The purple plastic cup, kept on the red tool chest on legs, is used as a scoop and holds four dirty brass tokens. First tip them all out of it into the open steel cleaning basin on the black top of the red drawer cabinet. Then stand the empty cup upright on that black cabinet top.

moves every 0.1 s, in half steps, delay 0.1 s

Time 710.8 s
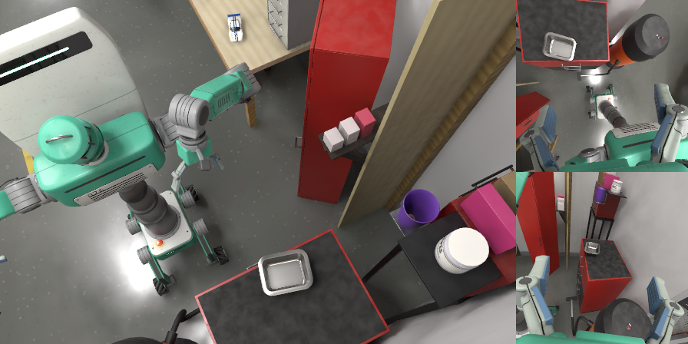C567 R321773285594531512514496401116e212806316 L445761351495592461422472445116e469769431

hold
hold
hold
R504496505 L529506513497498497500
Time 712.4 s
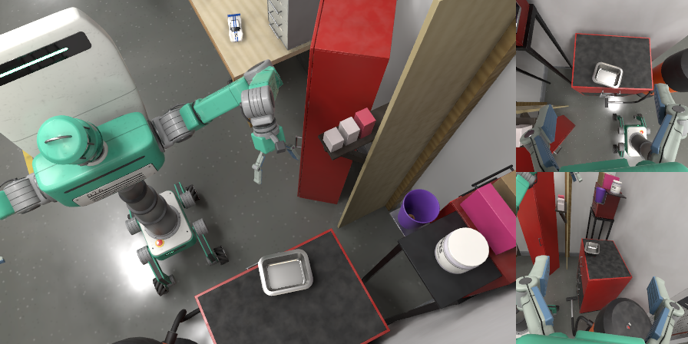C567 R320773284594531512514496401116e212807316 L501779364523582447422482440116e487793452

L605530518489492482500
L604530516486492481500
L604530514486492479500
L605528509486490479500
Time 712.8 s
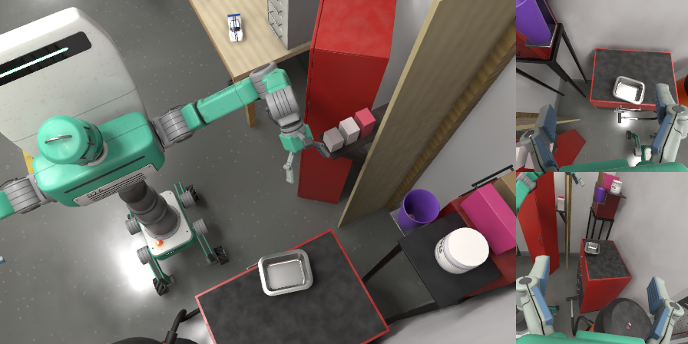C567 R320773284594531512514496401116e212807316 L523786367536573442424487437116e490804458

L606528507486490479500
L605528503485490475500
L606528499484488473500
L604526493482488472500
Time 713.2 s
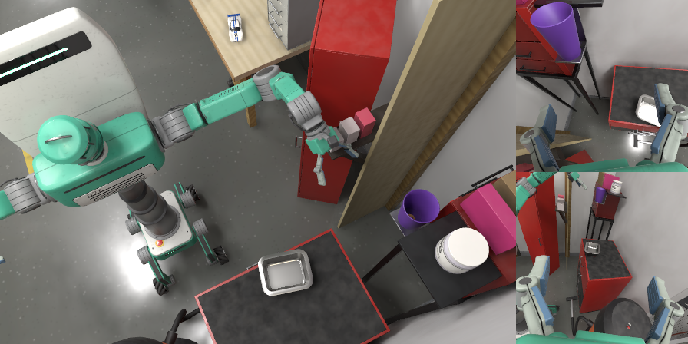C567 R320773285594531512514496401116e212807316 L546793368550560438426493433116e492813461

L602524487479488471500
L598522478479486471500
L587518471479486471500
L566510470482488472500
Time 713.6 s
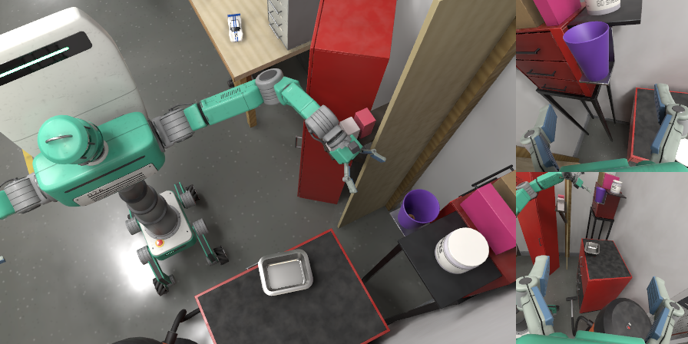C567 R320773285594531512514496401116e212807316 L568799365566541437432497427116e494819462

L543504475485492477500
L518498484490496486500
L502496493
hold
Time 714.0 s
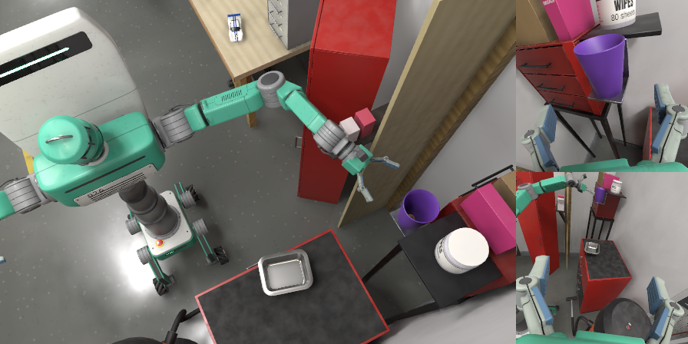C567 R320773285594531512514496401116e212807316 L577801360574526438436500424116e494820460

hold
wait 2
L494492502
L492490500
L492490500
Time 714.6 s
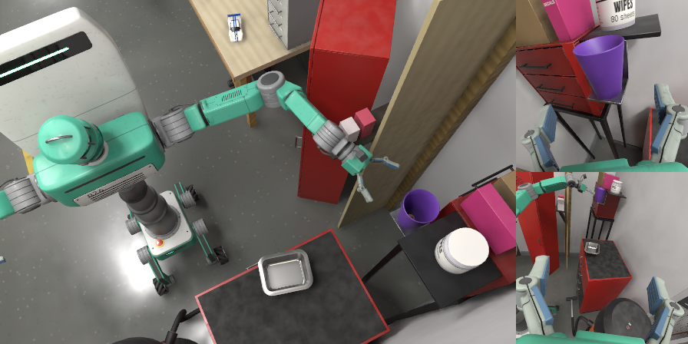C567 R320773285594531512514496401116e212807316 L576801360574526438436499424116e494820460

hold
hold
L516502483
L536506465
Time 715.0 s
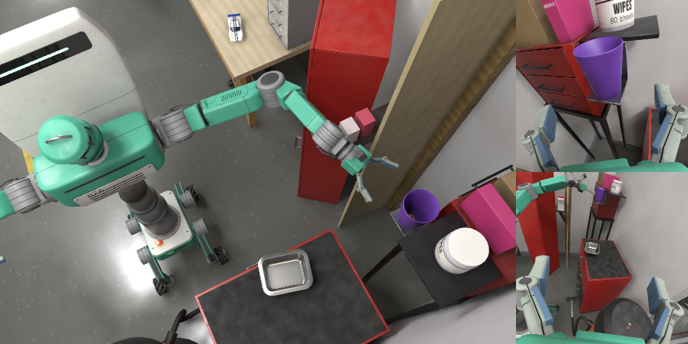C567 R320773285594531512514496401116e212807316 L576800360574526438436499424116e494820460

L550510448e508468433
L555508445502498499500
L559506445
L556500449499500498500
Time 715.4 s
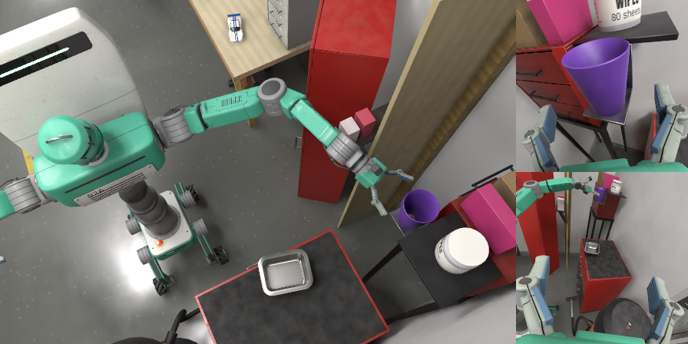C567 R320773285594531512514496401116e212807316 L588803349574527438436500423116e496814448

L546498458
L537496469
L524496481
L513494488
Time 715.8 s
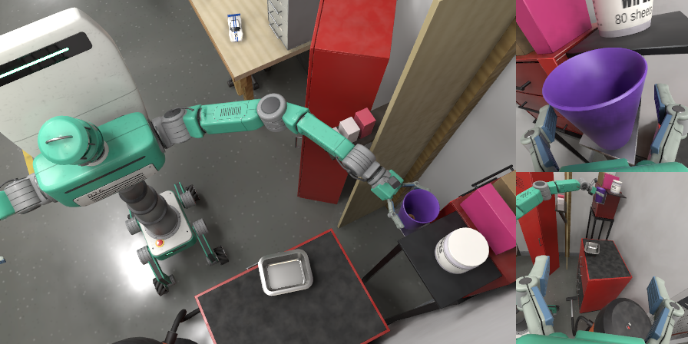C567 R320773284594531512514496401116e212807316 L598804340574526438435500424116e495810430

hold
L498496501
hold
L497496503500500500463
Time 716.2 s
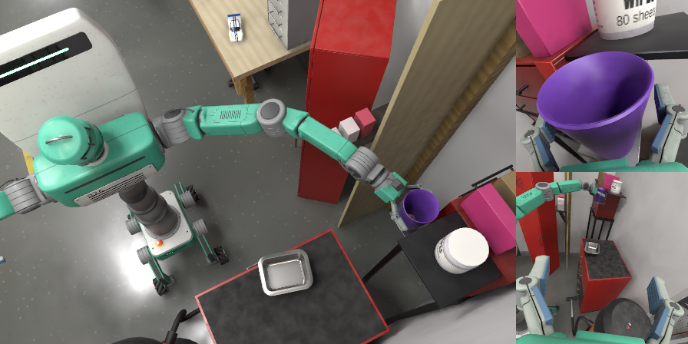C567 R320773285594531512514496401116e212807316 L599803339574526438436500423116e495810425

hold
hold
hold
hold
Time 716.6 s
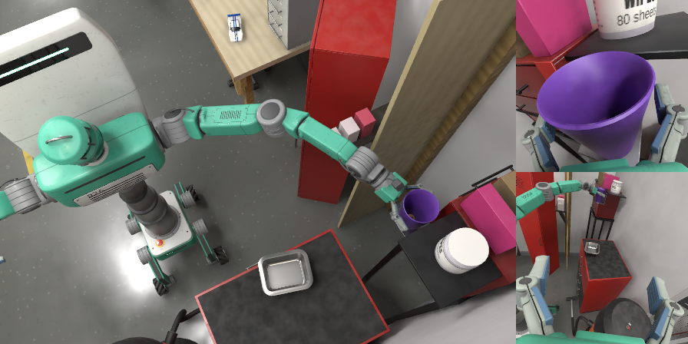C567 R320773285594531512514496401116e212807316 L599804339574526438436500423112e495810425

hold
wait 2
L494494502
L494488502
L491480505
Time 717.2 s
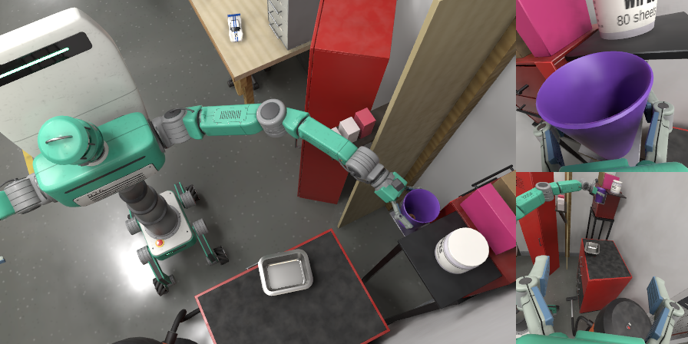C567 R320773285594531512514496401116e212807316 L599803339574526438436500423091e495810425

L482470516
L469466530
L453468545
L444476551
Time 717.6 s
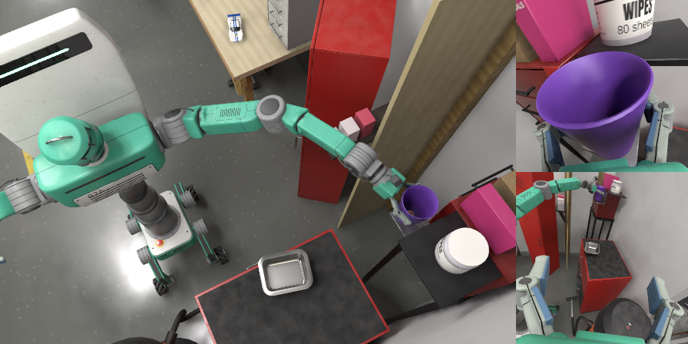C567 R320773284594531512514496401116e212807316 L597799342574526438436500423091e495808430

L459486537
L481494514500500500500
hold
hold
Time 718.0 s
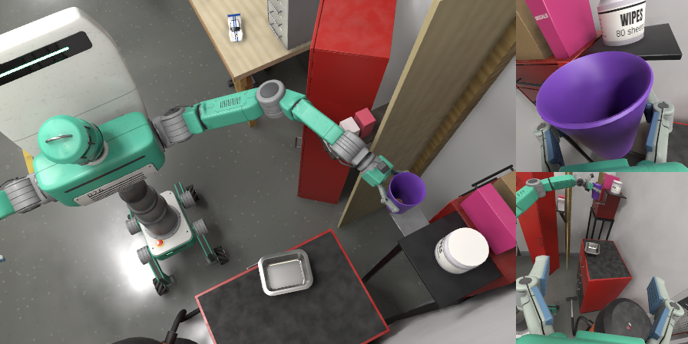C567 R320773285594531512514496401116e212807316 L589796349574526438436500423091e495809442

hold
hold
L495492506
hold
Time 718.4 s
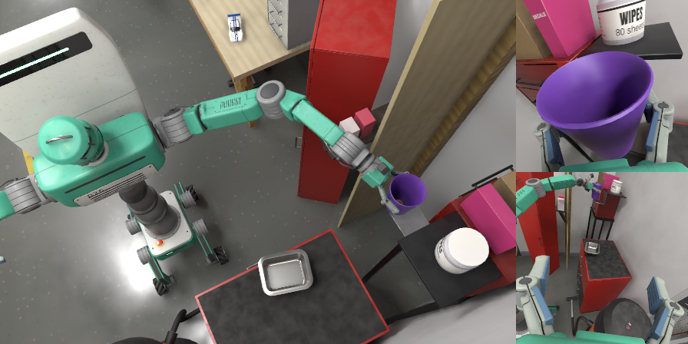C567 R320773285594531512514496401116e212807316 L589797349574526438436500423091e495809442

L495494504
hold
hold
hold
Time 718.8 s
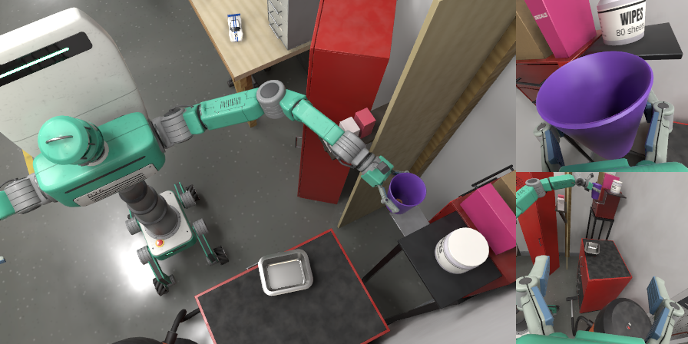C567 R320773285594531512514496401116e212807316 L589796349574526438436500423091e495809443

L464494492500502500500
L430496483500506500500
L404504476500508500500
L394518470502510499500
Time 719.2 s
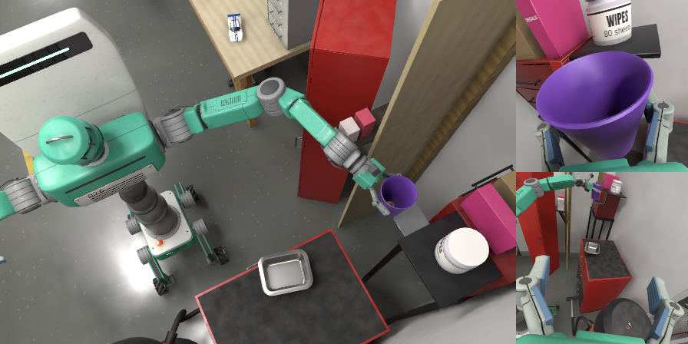C567 R320773285594531512514496401116e212807316 L581797347573526437434500425091e495810446

L394536466509512493500
L400552464515516485500
L408566464519518480500
L415574466522518477500
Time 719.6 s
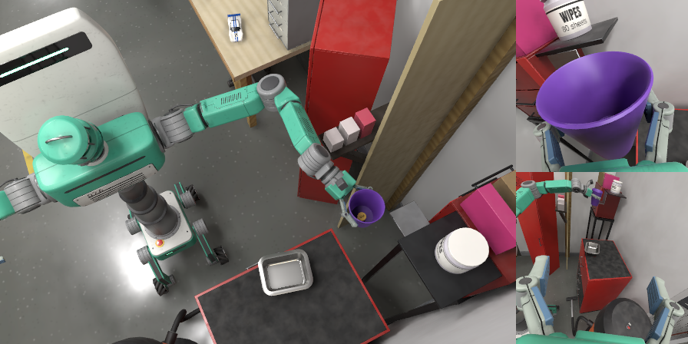C567 R320773285594531512514496401116e212807316 L560806339569526432428510431091e495815453

L422580466524518476500
L428584467522518477500
L432588467521518477500
L437592470521516477500
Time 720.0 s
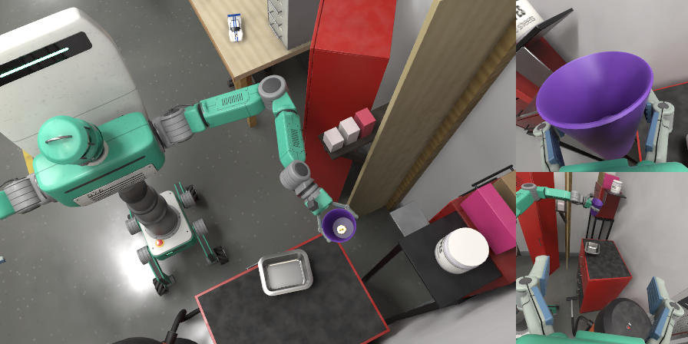C567 R320773285594531512514496401116e212807316 L544823332564526428424534444091e496819454

L442594471521516477500
L444594470520518476500
L446596472520518476500
L446598472518516476500
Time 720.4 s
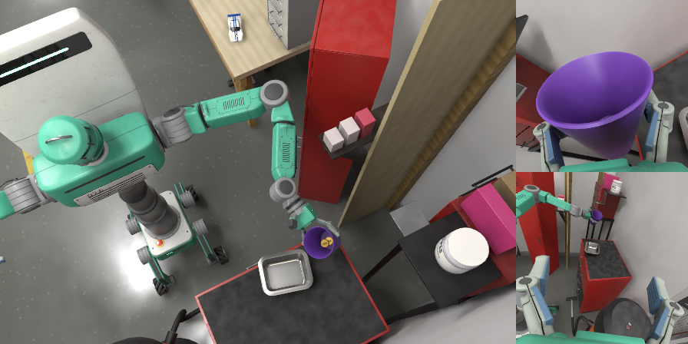C567 R320773285594531512514496401116e212807316 L533844325560526424426554460091e497822452

L449598473518516476500e508514462
L449598475519518474500e508518454
L452596476519518472500
L452594476519518472500
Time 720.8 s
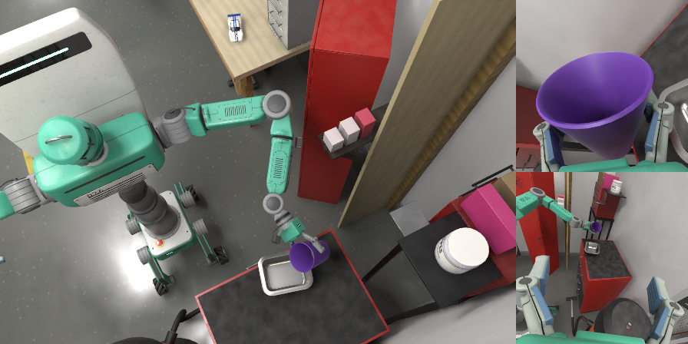C567 R320773284594531512514496401116e212807316 L522865319556526421434572477091e498825444

L460578482518516476500
L469554488513512482500
L484526494507508490500
L492508500
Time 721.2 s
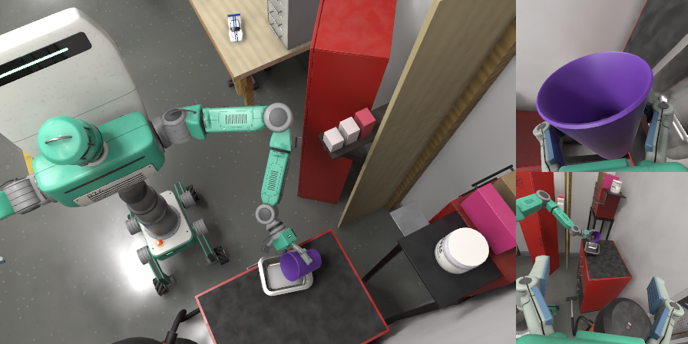C567 R320773284594531512514496401116e212807316 L515881315551526418445583492091e499827435

L499496502
hold
hold
hold
L501496502
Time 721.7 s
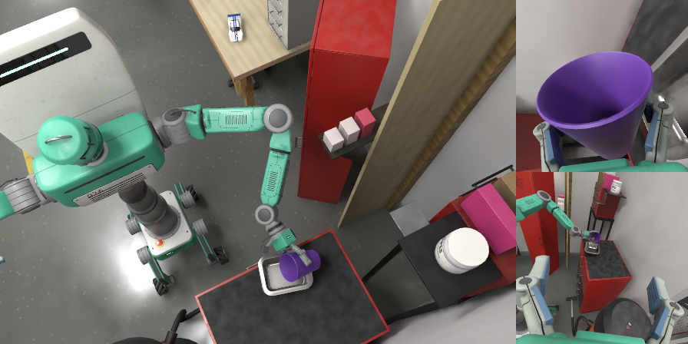C567 R320773284594531512514496401116e212807316 L515881315551526418445583493091e499828434

L502498501
L502498501
hold
hold
L499496502516508470500
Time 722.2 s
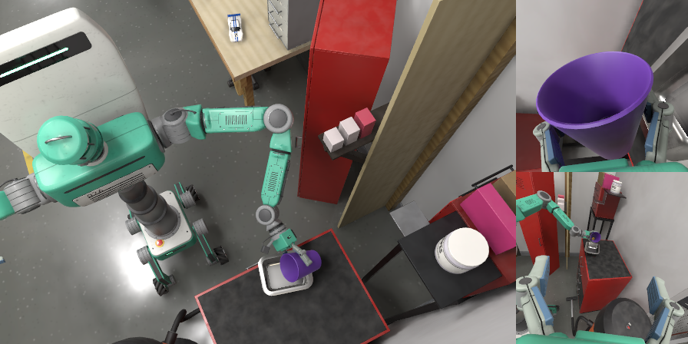C567 R320773284594531512514496401116e212807316 L515882315551526418445583493091e499828434

L499496502535518442500
L498496501544522429500
L498496501543522432500
L499496502539518439500
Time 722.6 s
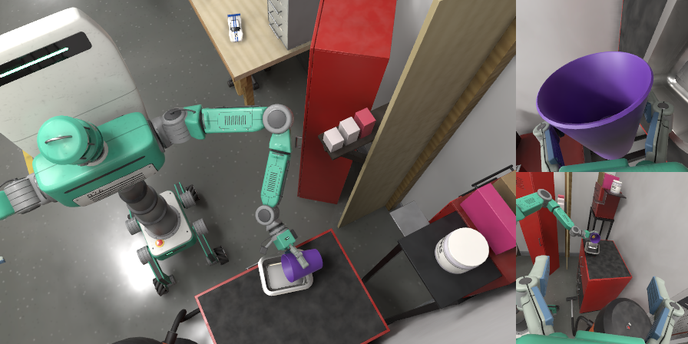C567 R320773284594531512514496401116e212807316 L515882315551526418476596515091e498823432

L499496502533516449500
L499496502527514457500
L501496502524512460500
L501496502522510462500
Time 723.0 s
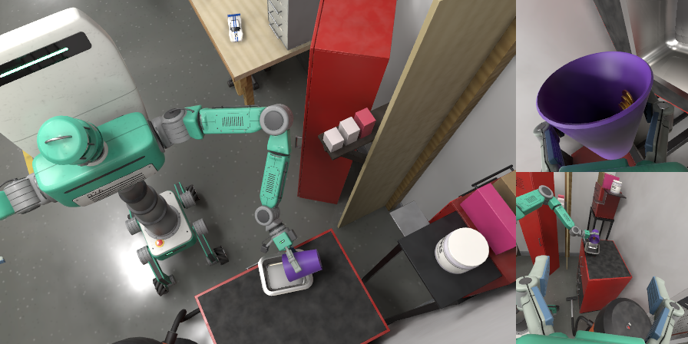C567 R320773284594531512514496401116e212807316 L515882315551526418517590539091e497817428

L499496502523510464500e492478479
L498496501521510465500
L499498502520510467500
L499496502513506480500
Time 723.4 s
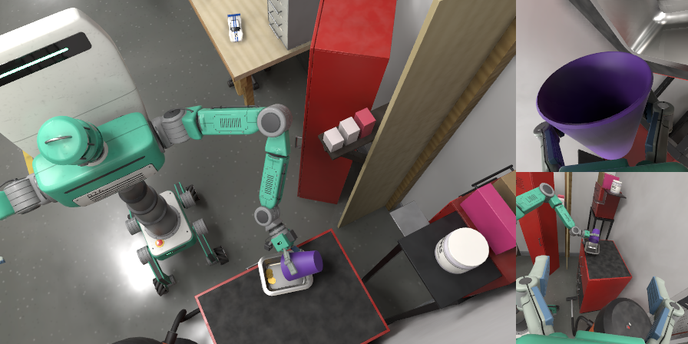C567 R320773284594531512514496401116e212807316 L515881315551526418543575551091e495812424

hold
hold
L501498502500500500500
L501498502497500503500
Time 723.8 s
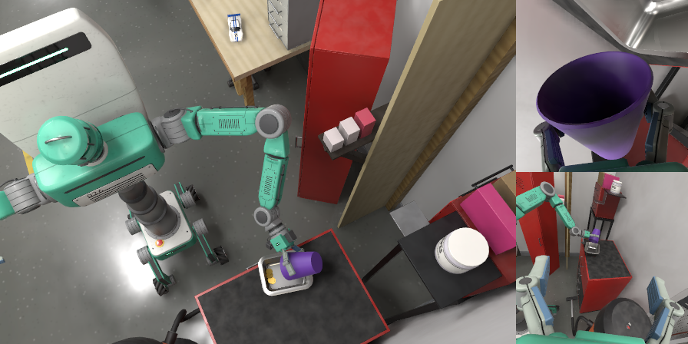C567 R320773284594531512514496401116e212807316 L515881315551526418551567554091e494810422

L499496502482492526500
L499496502465484554500
L499498504453476576500
L501498504446474586500
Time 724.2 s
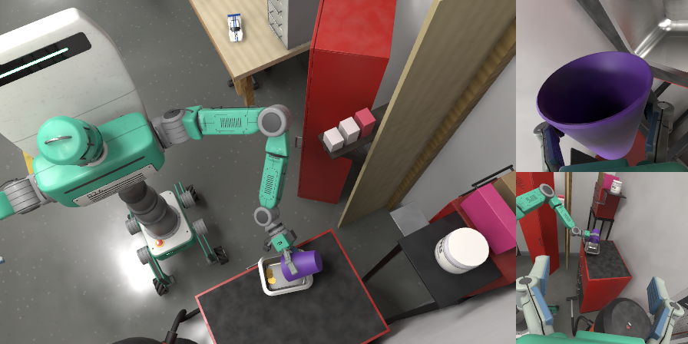C567 R319773284594531512514496401116e212807316 L515881315551526418527586544091e496814425

L501496502442472589500
L501496502442472589500
L499496502444472589500
L494494502447474584500
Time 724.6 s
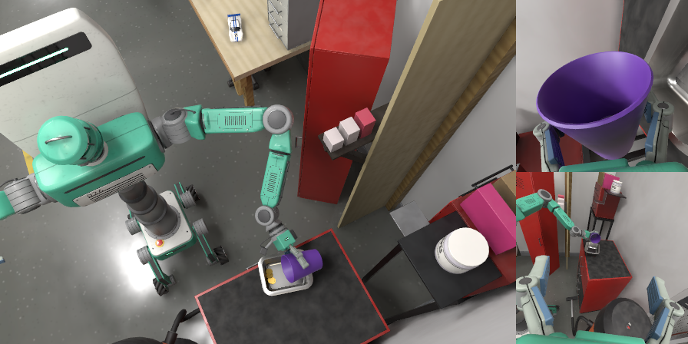C567 R320773284594531512514496401116e212807316 L515881315552526418460592504091e499825432

L476482490461482561500
L455470475475490536500
L432464459484494525500
L418470453486492523500
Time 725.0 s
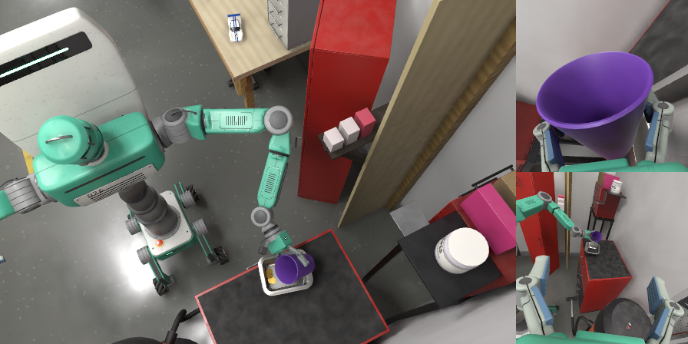C567 R320773285594531512514496401116e212807316 L509878312551526418429567477091e499829433

L410478449486492523500
L410486447486492523500
L410494447484492525500
L410500449484494525500
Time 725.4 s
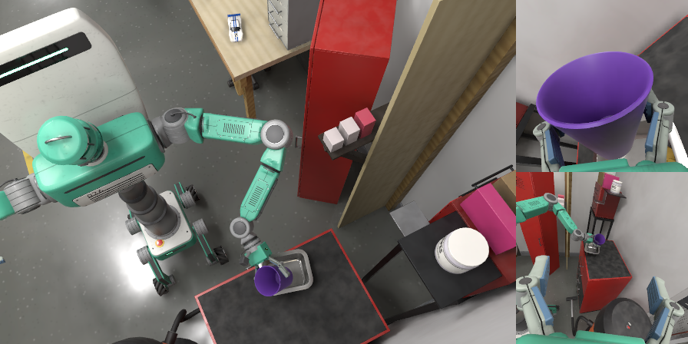C567 R320773284594531512514496401116e212807316 L491874300551526418420550466091e497827418

L413508450484494525500
L415514452484492525500
L420524454483492528500
L428530458481492528500
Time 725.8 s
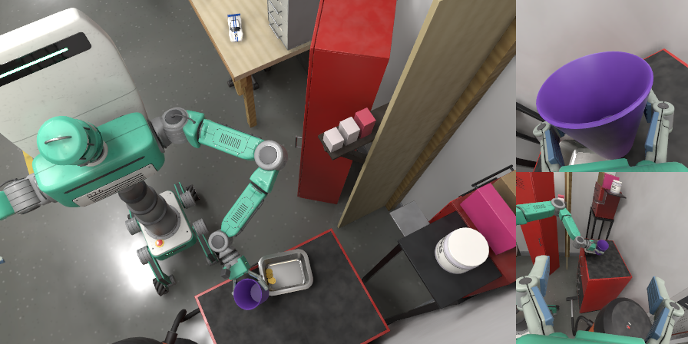C567 R319773284594531512514496401116e212807316 L473877289551526418415530457091e492830400

L441536467481490528500
L450540473483490528500
L461554480486494523500
L469564486490496515500
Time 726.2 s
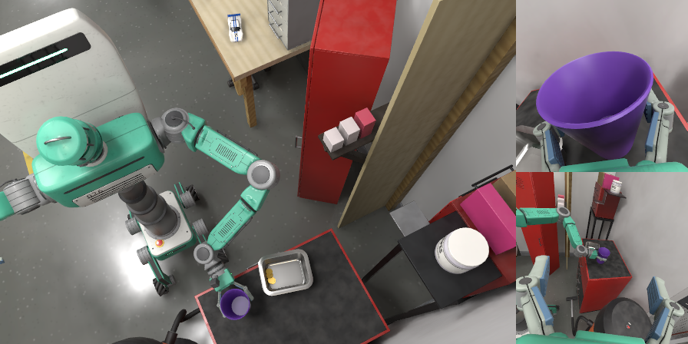C567 R319773284594531512514496401116e212807316 L461884282551526418414509449091e485839387

L483566492
L493558498499500502500
L499544502
L499528504
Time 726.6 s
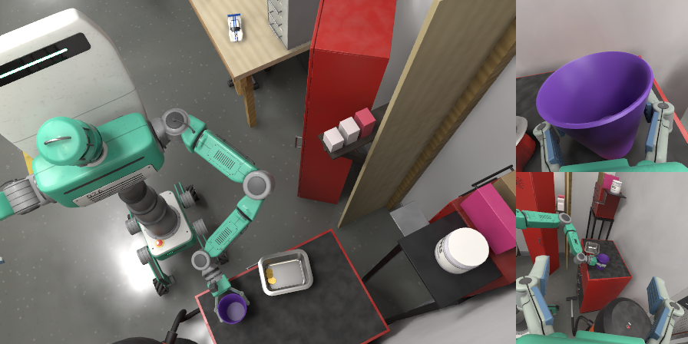C567 R319773284594531512514496401116e212807316 L457899279551526418415501448091e481849382

L501514504
L501508504
L501504504
hold
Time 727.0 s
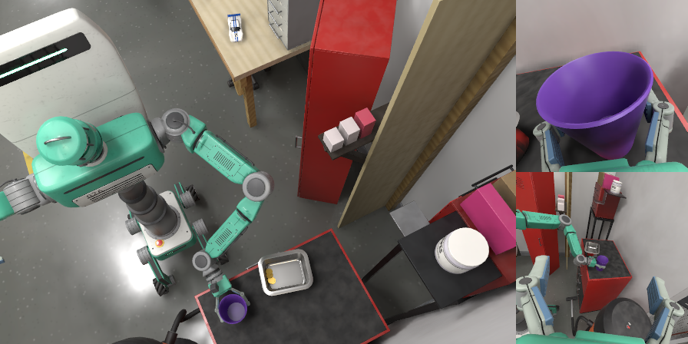C567 R319773284594531512514496401116e212807316 L457903279551526418415500448091e480851381

hold
L501502502502500499525
hold
hold
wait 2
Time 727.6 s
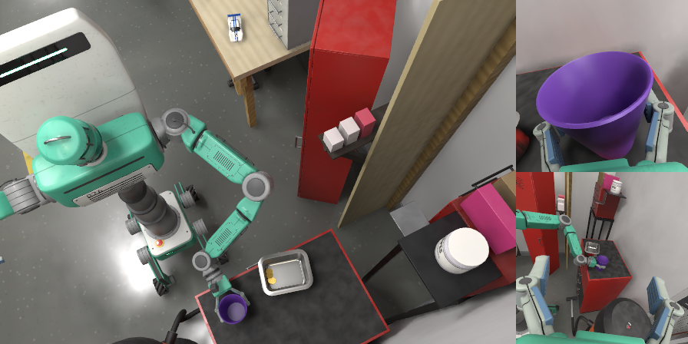C567 R319773284594531512514496401116e212807316 L457903279551526418415501448091e480852381

hold
hold
hold
L498496507
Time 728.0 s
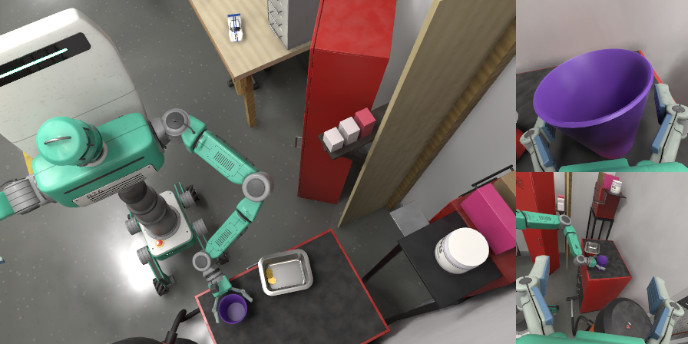C567 R319773284594531512514496401116e212807316 L457903279551527418415501448116e480852381

L488492524
L475488545e508508514
L464478564e511504518
L458468577
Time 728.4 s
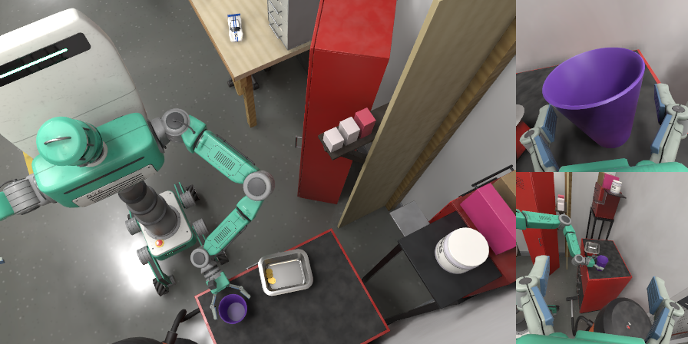C567 R319773284594531512514496401116e212807316 L455903282551527418415501448116e481852383

L454456578
L455450575
L458442570
L463436567
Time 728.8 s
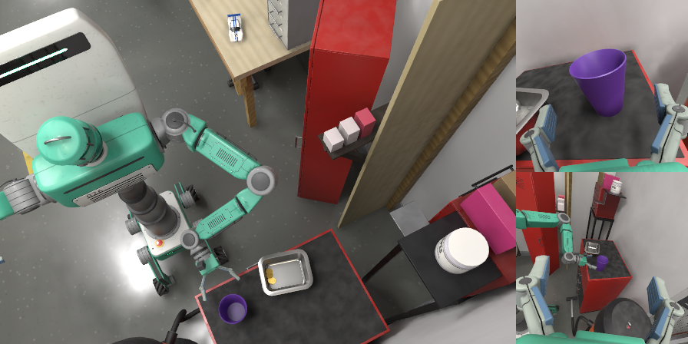C567 R319773284594531512514496401116e212807316 L444894299550527418415501448116e484850387

L470440554
L478450540
L488470522
hold
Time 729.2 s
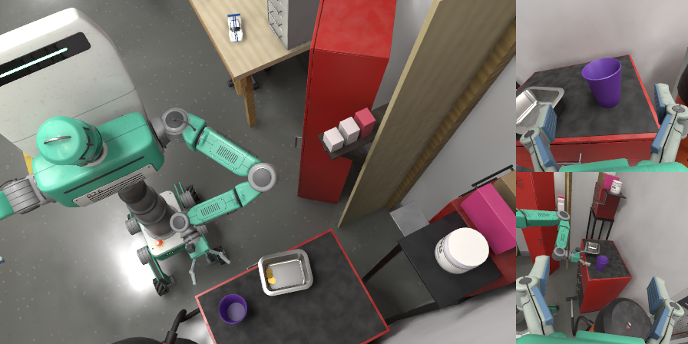C567 R319773284594531512514496401116e212807316 L438883310550527418415501448116e485846388

hold
hold
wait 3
L503498503
hold
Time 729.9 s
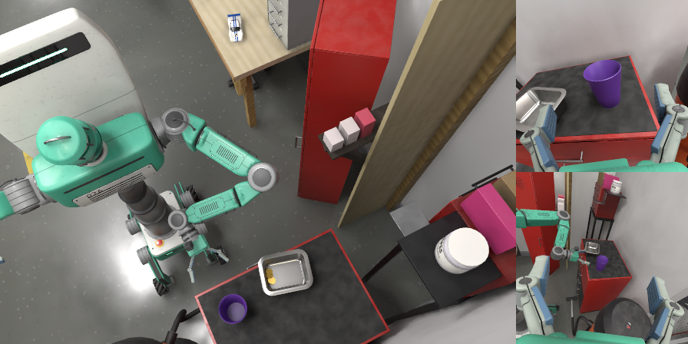C567 R319773284594531512514496401116e212807316 L437882311551527418415501448116e485845387

hold
hold
hold
hold
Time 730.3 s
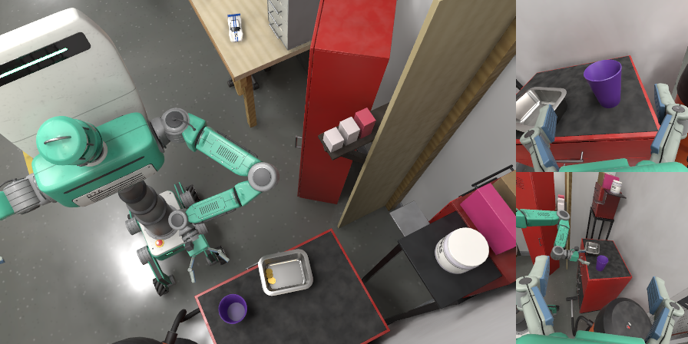C567 R319773284594531512514496401116e212807316 L437882311551527418415501448116e485845387

hold
hold
hold
hold
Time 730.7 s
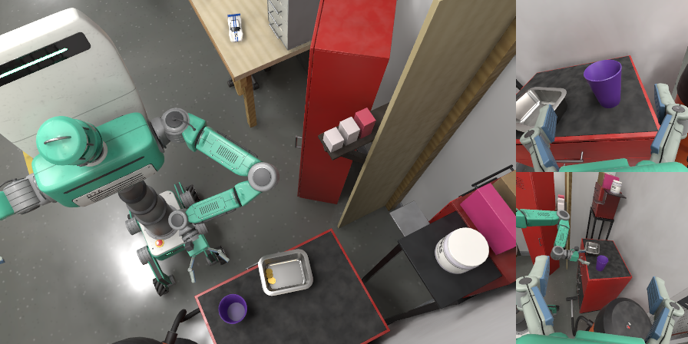C567 R319773284594531512514496401116e212807316 L437882311551527418415501448116e485845387

done
